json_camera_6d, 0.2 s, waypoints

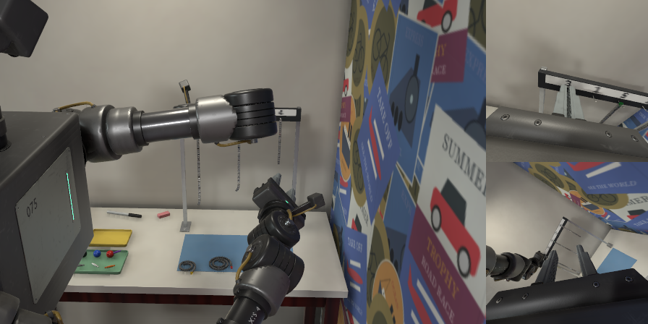R 89 54 1081, 16 -40 90, 67 72 20, 36. L -136 -142 1453, 1 -15 99, 100 1 -1, 3. Camera 882, 1 -91 -41
{"right": {"position": [0.089, 0.054, 1.081], "rotation": [0.729, -0.569, -0.381, 0.666, 0.719, 0.199], "gripper": 0.036}, "left": {"position": [-0.136, -0.142, 1.453], "rotation": [0.013, -0.988, -0.154, 1.000, 0.014, -0.011], "gripper": 0.003}}

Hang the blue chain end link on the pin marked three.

{"right": {"position": [0.089, 0.054, 1.081], "rotation": [0.729, -0.569, -0.380, 0.666, 0.719, 0.199], "gripper": 0.036}, "left": {"position": [-0.135, -0.142, 1.455], "rotation": [0.023, -0.987, -0.158, 1.000, 0.026, -0.015], "gripper": 0.000}}
